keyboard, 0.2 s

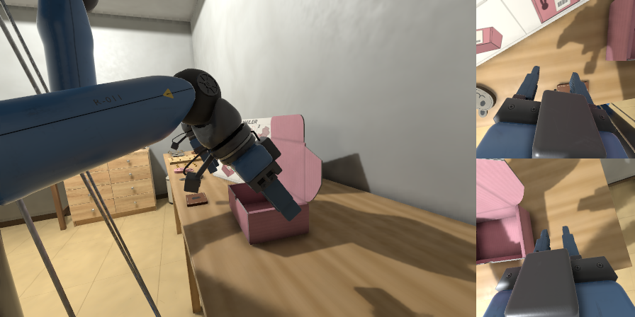R 69 146 336, 57 81 14, 24 0 -97, 28. L -102 163 771, 38 92 4, -1 5 -100, 62. Base. Camera 264, -1 18 98, 100 7 0

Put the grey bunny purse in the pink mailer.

L> a23 f2 w41 e4 j4 z8
